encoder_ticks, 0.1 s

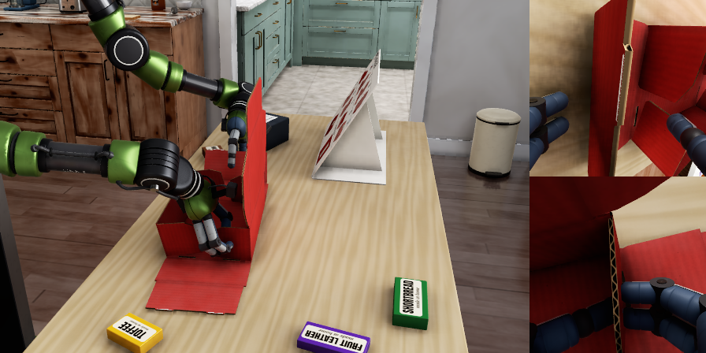R joints -10 -6 89 41 -52 82, 518 -105 25, 45 -5 -89, -16 -99 -3, 0, tips 0 -5 126, 12 10 129, -12 9 130. L joints 26 18 50 71 -111 62, 486 224 52, -1 -66 -75, -1 -75 66, 84, tips 0 52 145, 12 -50 147, -12 -50 146. Torso joints 719. Base. Camera 669 -1036 600, -8 91 -41, 100 9 0
1938,1978,3057,2516,1459,2980,0,0,-5,126,12,10,129,-12,9,130,2349,2252,2620,2851,784,2758,84,0,52,145,12,-50,147,-12,-50,146,719,0,0,2048

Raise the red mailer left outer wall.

1940,1983,3038,2528,1460,2967,0,0,8,117,12,-4,123,-12,-5,122,2323,2248,2608,2860,805,2750,84,0,51,145,12,-50,146,-12,-50,146,719,0,0,2048
